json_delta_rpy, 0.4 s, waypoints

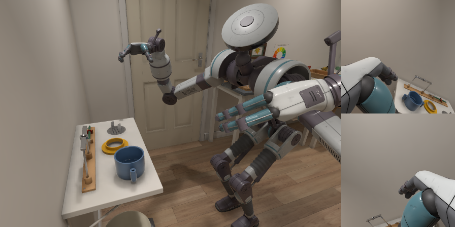R 655 -218 1190, 25 90 -36, 97 -22 12, 119, tips 21 -14 152, 30 130 154, 6 130 155. L 556 447 1160, 27 -80 -54, -94 -34 2, 119, tips 21 13 152, 30 -130 154, 6 -130 154. Base. Camera 878 785 1352, -34 -84 -42, -93 38 1

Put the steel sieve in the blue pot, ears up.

{"right": {"position": {"x": 0.2, "y": -0.1, "z": 0.3}, "rotation": {"roll": 0.1, "pitch": 0.0, "yaw": 0.0}}, "left": {"position": {"x": 74.9, "y": -28.7, "z": -11.6}, "rotation": {"roll": 5.3, "pitch": 1.1, "yaw": -15.2}}}
